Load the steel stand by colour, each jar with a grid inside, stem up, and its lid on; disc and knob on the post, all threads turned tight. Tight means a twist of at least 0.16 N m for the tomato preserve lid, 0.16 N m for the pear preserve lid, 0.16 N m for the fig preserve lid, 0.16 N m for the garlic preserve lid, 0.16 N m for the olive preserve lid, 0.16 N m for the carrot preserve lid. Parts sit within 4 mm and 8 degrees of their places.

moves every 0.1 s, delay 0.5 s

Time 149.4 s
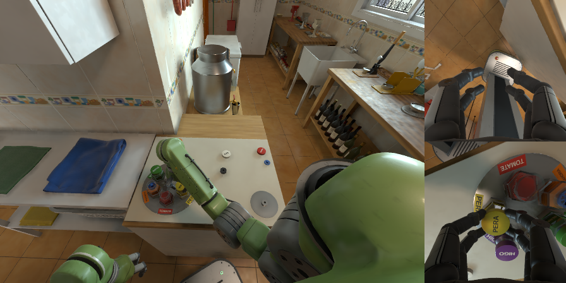C547 R466662340500600500408500538030t519478646i518524646m482525646r482476646e518626289 L436662260500600500567500574040t518528647i518472646m482472646r482528647e465621192

Ri502470488m502467486r502531487e503483497
Ri502470488m502467486r502531487
Rt500517494i501477492m501475491r501524491
R501500499t500506498i500492498m500491498r500508498
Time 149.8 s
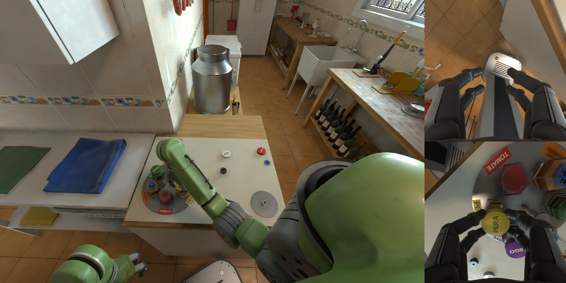C547 R466662340500600500420500560030t518478646i518524646m482526646r482476646e518627289 L436662260500600500567500574040t518528647i518472646m482472646r482528647e465621192

R501499499500503499500t500499500i500501500m500500501r500499500
Rt500499500i500501500m500501500r500499500
R501500500t500498500i500501500m500501500r500499500
Rt500498500i500501500r500499500
Rt500494500i500505500m500504500r500495500
R501498499t500490500i500510500m500509500r500490500e501495498 Le500501500
R501495499t500492500m500507500
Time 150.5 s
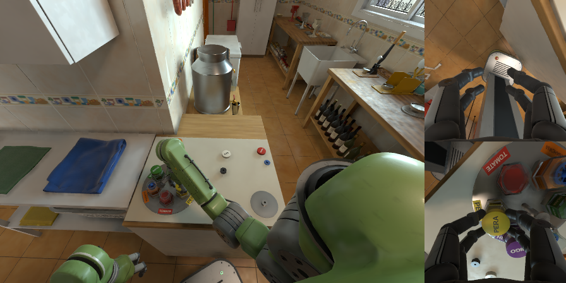C547 R466662339500600500421500562034t519476646i518526646m482528647r482474646e517627289 L436662260500600500567500574040t518528647i518472646m482472646r482528647e465621192

R501489500t500496500i500504500m500503500r500496500
R503484501
R512478505500499500500
R525478510500498500500
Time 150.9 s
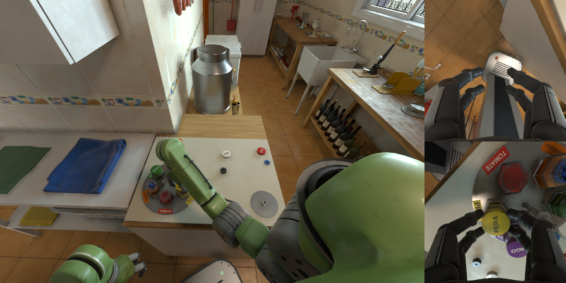C547 R466662340501600500422501563042t519471646i518529646m482531647r482471646e517627289 L436662260500600500567500574040t518528647i518472646m482472646r482528647e465621192

R542488517500496500500
R554500523500494500500
R561508527500492500500
R562510528500490500500
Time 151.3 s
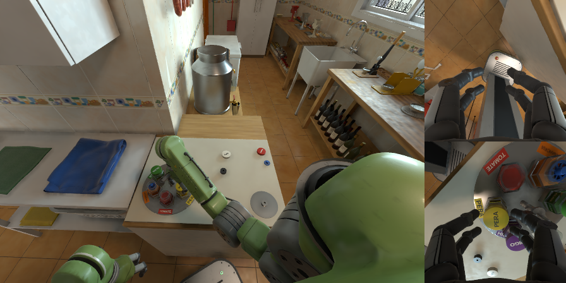C547 R467658340500600500422501563054t519465646i518535646m482535647r482465646e518624289 L436663260500600500567500574040t518528647i518472646m482472646r482528647e466622192

R562512527501488499500
R562512527501486499500
R562511527500484499500
R562511527500482499500
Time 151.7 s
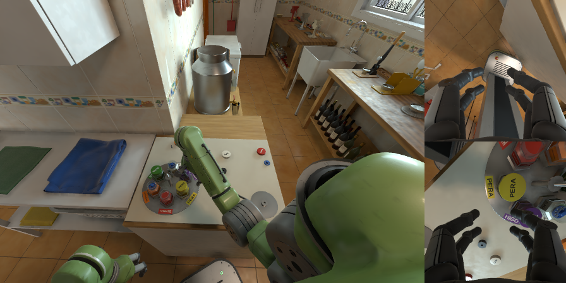C547 R484655348500600500418500557054t519465646i518535646m482535647r482465646e524619289 L436663260500600500567500574040t518528647i518472646m482472646r482528647e465622192

R562511527501481499500
R562511527501481500500
R562511528501482500500
R562511528501482499500
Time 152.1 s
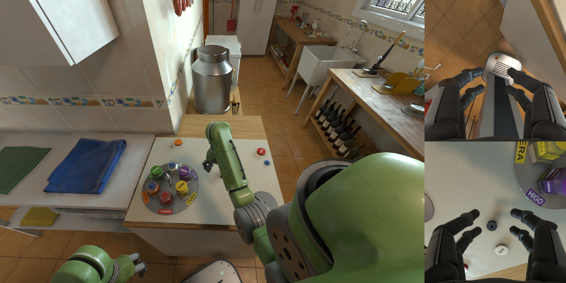C547 R510660359500600500409500542054t519465646i518535646m482535647r482465646e532621290 L436663260500600500567500574040t518528647i518472646m482472646r482528647e465622192

R562510528501483499500
R561510527501485499500
R558510526501487499500
R553509524501489499500
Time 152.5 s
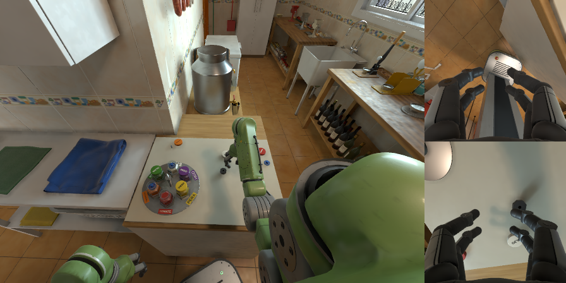C547 R535664371499600499401499517054t519465646i518535646m482535647r482465646e538621296 L436663260500600500567500574040t518528647i518472646m482472646r482528647e465622192

R542506519501491499500
R530504513501493499500
R519502508501495499500
R512500505
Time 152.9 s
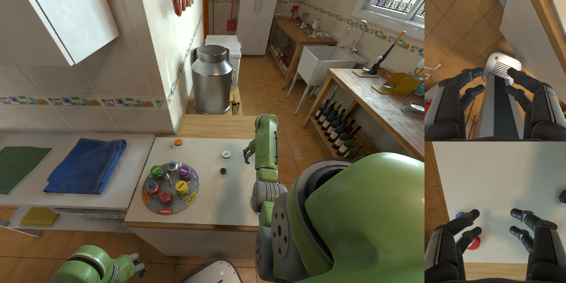C547 R560669382499600499400499494054t519465646i518535646m482535647r482465646e546618306 L436663260500600500567500574040t518528647i518472646m482472646r482528647e465622192

R505499502501499499500
hold
hold
hold
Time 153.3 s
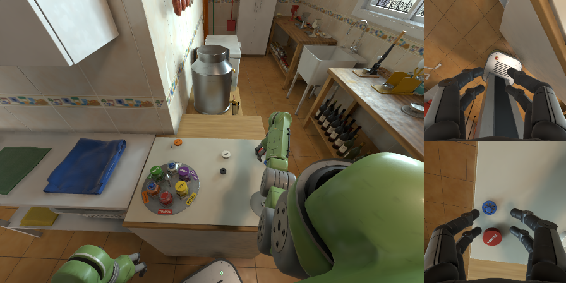C547 R576672389499600499402499482054t519465646i518535646m482535647r482465646e554614315 L436663260500600500567500574040t518528647i518472646m482472646r482528647e465622191

hold
hold
R499499499
hold
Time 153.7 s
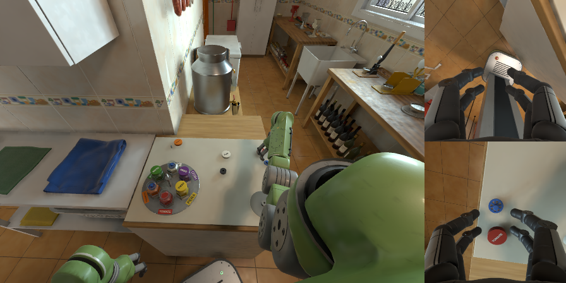C547 R579672391500600500402500480054t519465646i518535646m482535647r482465646e556614317 L436663260500600500567500574040t518528647i518472646m482472646r482528647e465622192

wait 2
R499502498t500505500i500496500m500495500r500505500
R498507498
R498513498t500505500i500496500m500495500r500505500
R499514498t500505500i500496500m500495500r500505500
R500511498t500505500i500496500m500495500r500505500
R500506499t500505500i500496500m500495500r500505500
R499503499t500505500i500496500m500495500r500504500
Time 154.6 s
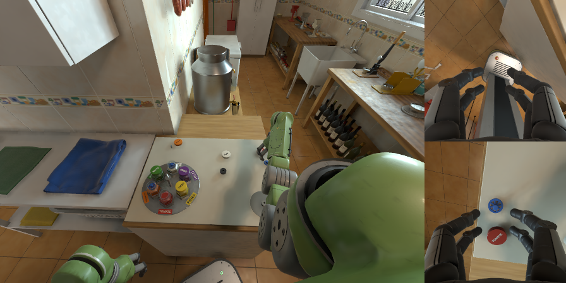C547 R578673391500600500402500480049t519468646i518533646m482533647r482467646e556614317 L436663260500600500567500574040t518528647i518472646m482472646r482528647e465622192

Rt500505500i500496500m500495500r500504500
Rt500505500i500496500m500495500r500504500
Rt500505500i500496500m500495500r500504500
Rt500505500i500496500m500495500r500504500
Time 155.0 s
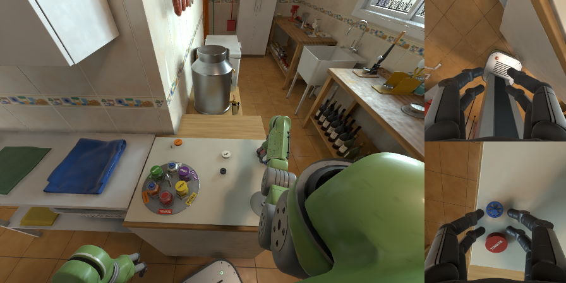C547 R578679390500600500402500480039t519474646i518529646m482527647r482473646e555616317 L436663260500600500567500574040t518528647i518472646m482472646r482528647e465622191

Rt500505500i500496500m500495500r500504500
Rt500505500i500496500m500495500r500504500
Rt500505500i500496500m500495500r500504500
Rt500505500i500496500m500495500r500504500
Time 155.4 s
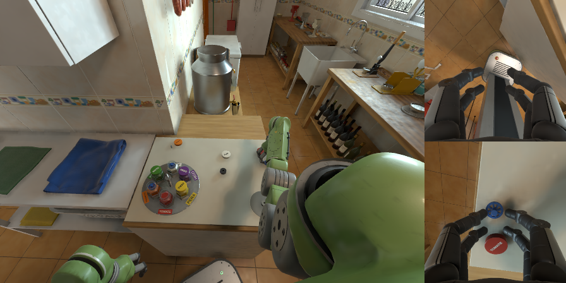C547 R578679391500600500402500480028t519480646i518524646m482522647r482478646e555616317 L436663260500600500567500574040t518528647i518472646m482472646r482528647e465622192

Rt500505500i500496500m500495500r500504500
Rt500505500i500496500m500495500r500504500
Rt500502500i500496500m500495500r500504500
Rt500499500i500501500m500495500r500504500
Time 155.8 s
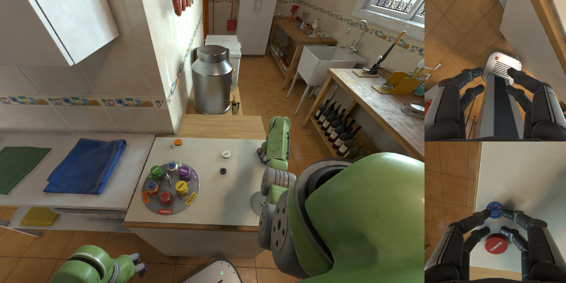C547 R578679391500600500402500480017t519487646i518520646m482516647r482482646e555616317 L436663260500600500567500574040t518528647i518472646m482472646r482528647e465622192

Rm500495500r500504500
Rm500496500r500505500
Rr500505500
Rr500505500
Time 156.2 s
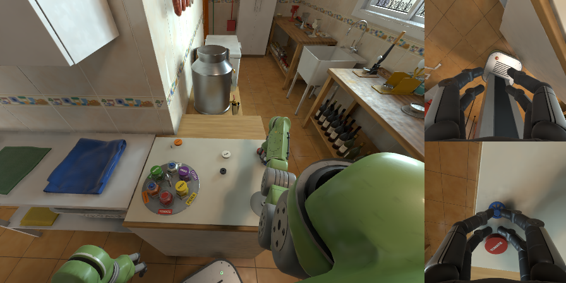C547 R578679391500600500402500480009t519491647i518517647m482510647r482487646e555616317 L436663260500600500567500574040t518528647i518472646m482472646r482528647e465622192

Rt500505498i500494498m500493497r500505497
Rt500502500i500499500m500498499r500502499
Rm500497499
Rt500504498i500494498m500492496r500509497
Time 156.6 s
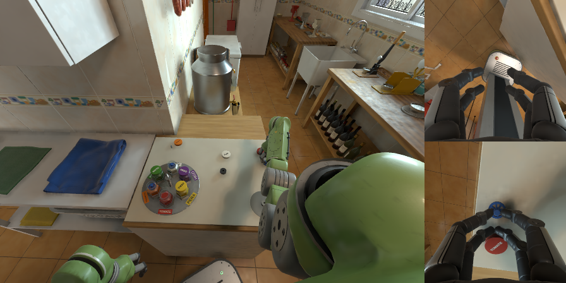C547 R578679391500600500402500480011t519490647i518518646m482506647r482491647e555616317 L436663260500600500567500574040t518528647i518472646m482472646r482528647e465622192

Rt500508496i500487495m500485493r500515494
R499497498t500511494i500483493m500482490r500518491
R496493496t500510495
R487489493m500482491
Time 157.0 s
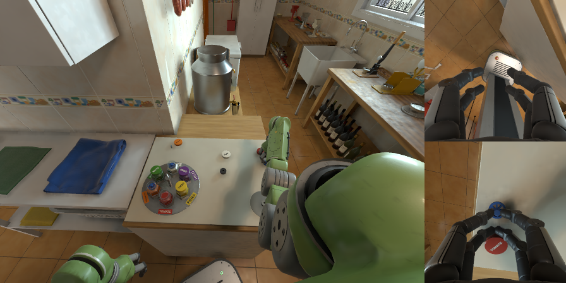C547 R578679391500600500402500480009t519491647i518517646m482506647r482492647e555616317 L436663260500600500567500574040t518528647i518472646m482472646r482528647e465622192

R473487487500499500500
R459486482500498500500
R448486477500497501500
R443486474500496501500
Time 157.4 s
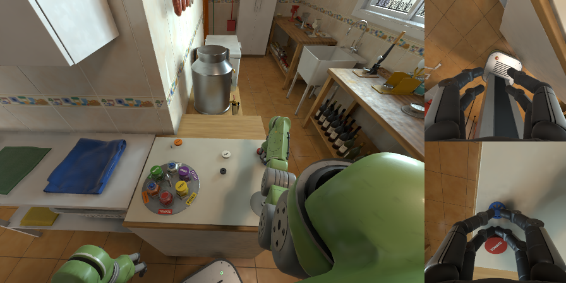C547 R578679390500600500402500480006t519493646i518516646m482505647r482494646e555616317 L436663260500600500567500574040t518528647i518472646m482472646r482528647e465622191

R441486473499494500500
R440486474499493500500
R440487474499491501500
R440488473499490501500
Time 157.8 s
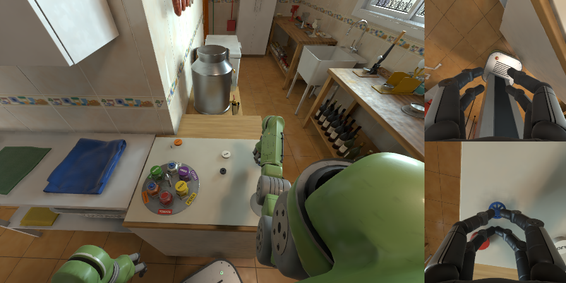C547 R565674385500600501402501479006t519493646i518516646m482504647r482494646e550618311 L436663259500600500567500574040t518528647i518472646m482472646r482528647e465622191

R440488473499488501500
R440487474500486501500
R440487474500485500500
R440487474499484500500
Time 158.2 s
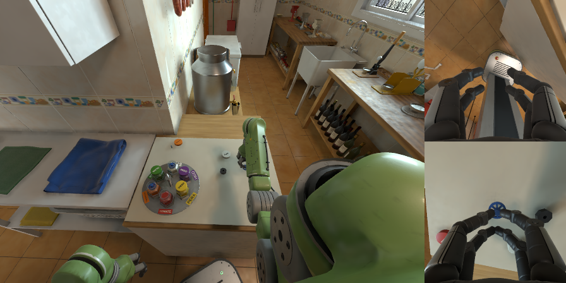C547 R542668375501600501404501470006t519493646i518516646m482504647r482494646e541621300 L436663260500600500567500574040t518528647i518472646m482472646r482528647e465622192

R441487474499484501500
R441487474499484501500e485491495
R440488473499484501500e484489497 Le500500500
R441488474500484501500
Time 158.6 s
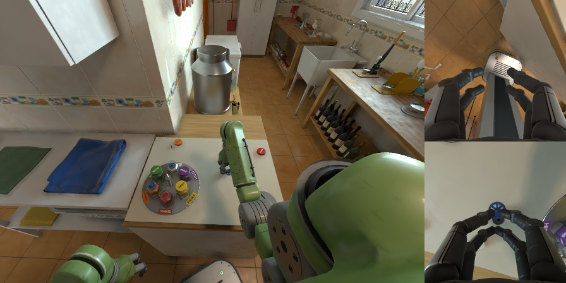C547 R517663364500600501411501454006t519493646i518516646m482504647r482494646e535621292 L436663260500600500567500574040t518528647i518472646m482472646r482528647e465622192

R441488474500485501500
R440487474500486501500
R440488474499488501500
R443491475499489501500
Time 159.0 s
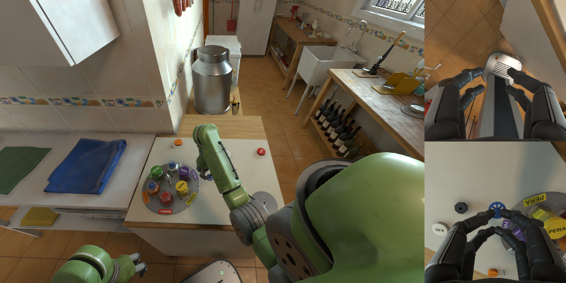C547 R493659354501600500424501435006t519493646i518516646m482504647r482494646e529619289 L436663260500600500567500574040t518528647i518472646m482472646r482528647e465622192

R447495476500491501500
R454500479500492501500
R467506485500494501500
R480509491500496501500
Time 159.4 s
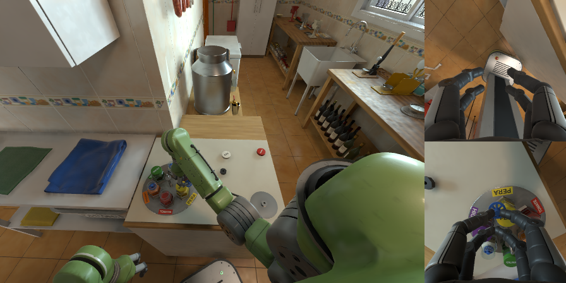C547 R468654343501600501439501421006t519493646i518516646m482504647r482494646e520615289 L436664260500600500567500574040t518528647i518472646m482472646r482528647e465623192

R491510496500497501500
R498508499
hold
hold
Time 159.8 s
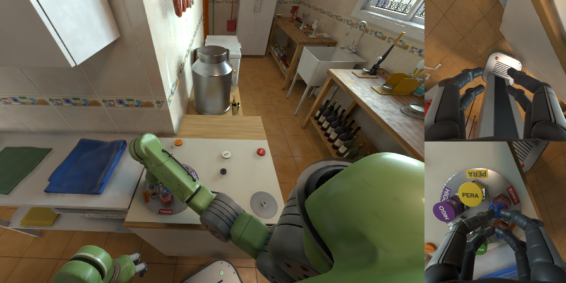C547 R448653334501600500449501414006t519493646i518516646m482504647r482494646e509613290 L436664260500600500567500574040t518528647i518472646m482472646r482528647e466623192

hold
hold
hold
hold
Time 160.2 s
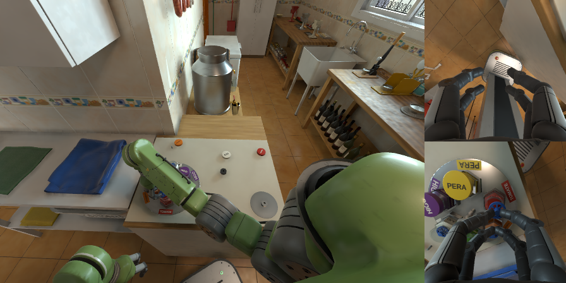C547 R444657332500600500452501412006t519493646i518516646m482504647r482494646e505614291 L436664260500600500567500574040t518528647i518472646m482472646r482528647e466623192

R502500499
R503500500
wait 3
R501500500
R502500501
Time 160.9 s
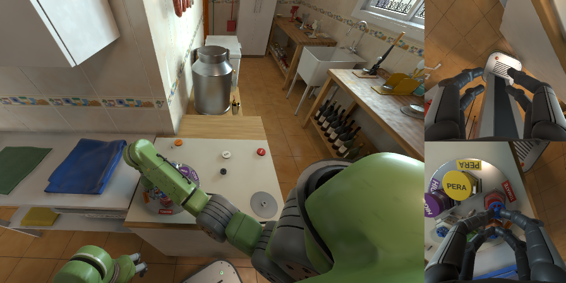C547 R444657332500600500452500412006t519493646i518516646m482504647r482494646e506615290 L436664260500600500567500574040t518528647i518472646m482472646r482528647e466623192

R502501502
R502503501
R502505501
R501507500
R501506500
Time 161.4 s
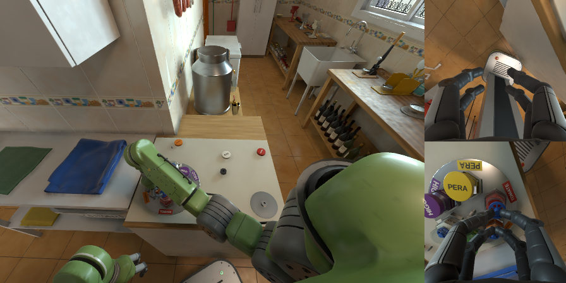C547 R445657333500600500452500412006t519493646i518516646m482504647r482494646e506615290 L436664260500600500567500574040t518528647i518472646m482472646r482528647e466623192

R501506499
R501504499
hold
hold
